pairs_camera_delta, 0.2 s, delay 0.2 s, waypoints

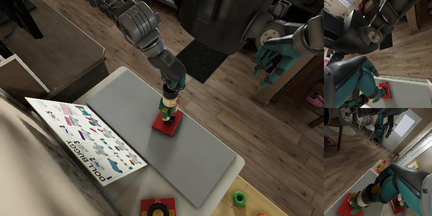R 31 -81 617, -2 47 88, 84 49 -24, 19, tips 15 29 125, 24 64 126, 6 63 125, -10 41 60. L 279 -88 528, -32 68 66, -2 70 -72, 25, tips 15 -20 124, 15 -75 126, 6 -44 74, -10 -40 66. Base. Camera 817, 2 -48 -88

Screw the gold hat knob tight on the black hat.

R: position x=+0 y=+0 z=+0 rotation rx=-0.7 ry=+21.0 rz=+38.6 grip=-14 thumb thumb_x=+1 thumb_y=+6 thumb_z=-2 index index_x=-1 index_y=-4 index_z=-1 middle middle_x=+0 middle_y=-1 middle_z=+0 ring ring_x=+0 ring_y=+1 ring_z=-2 | L: position x=+0 y=+0 z=-1 rotation rx=+0.0 ry=+0.1 rz=+0.0 grip=-1 thumb thumb_x=+0 thumb_y=+1 thumb_z=+0 index index_x=+0 index_y=+0 index_z=+0 middle middle_x=+0 middle_y=+0 middle_z=+0 ring ring_x=+0 ring_y=+0 ring_z=+0 | base forward=-1 left=+0 turn_left=+0.0
